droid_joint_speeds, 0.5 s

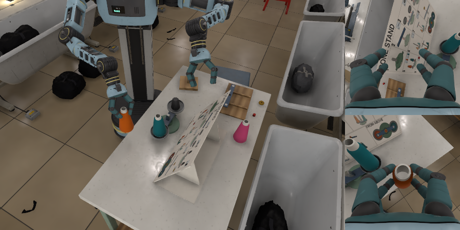R joints 59 7 -64 66 36 -55 115, 660 48 162, 60 33 -73, 50 -87 1, 26, tips 19 -21 130, 19 21 131, -19 26 131, -19 -26 131. L joints 83 71 -77 105 56 -69 109, 602 381 310, 66 17 -73, -18 -91 -38, 66, tips 19 41 131, 19 -41 131, -19 -41 131, -19 41 131. Torso joints 677. Base. Camera 1357 250 942, -67 1 -74, -2 100 3

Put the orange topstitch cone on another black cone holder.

[0.13, -0.24, -0.06, 0.11, 0.19, -0.20, -0.16, 0.90, 0.000, 0.000, 0.000, 0.000, 0.000, 0.000, 0.000, 0.000, 0.000, 0.000, 0.000, 0.000, 0.00, 0.00, 0.00, 0.00, 0.00, 0.00, 0.00, 0.41, 0.000, 0.000, 0.000, 0.000, 0.000, 0.000, 0.000, 0.000, 0.000, 0.000, 0.000, 0.000, 0.000, 0.000, 0.000, 0.000]
